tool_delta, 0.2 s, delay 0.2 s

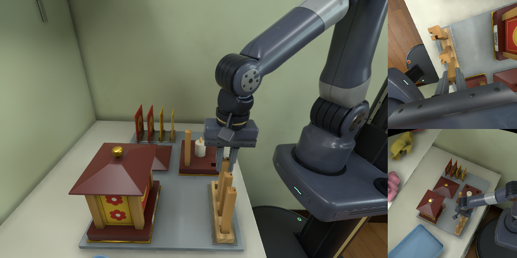R 87 318 371, 0 100 0, -100 0 0, 17. Base. Camera 477, 2 50 86, 100 -4 0

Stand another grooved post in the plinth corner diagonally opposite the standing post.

R485500464499500515483 B500500500
